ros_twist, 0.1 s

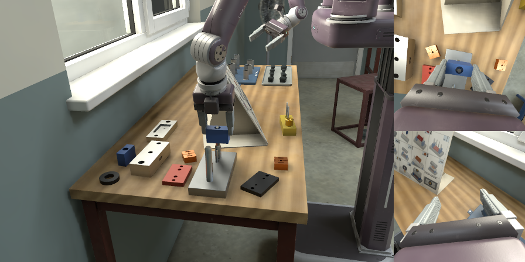R 349 -222 201, 68 59 -44, 73 -62 30, 94. L 397 490 110, -1 -26 -97, -100 -1 1, 58. Base. Camera 230 1283 471, 25 -88 -41, -97 -25 -6

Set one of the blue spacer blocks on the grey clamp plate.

right_twist: {linear: {x: 0.000, y: 0.000, z: 0.000}, angular: {x: 0.00, y: 0.00, z: 0.00}}
right_gripper: {position: 0.094}
left_twist: {linear: {x: -0.004, y: 0.001, z: -0.037}, angular: {x: 0.00, y: 0.00, z: 0.00}}
left_gripper: {position: 0.047}
cmd_vel: {linear: {x: 0.000, y: 0.000}, angular: {z: 0.00}}
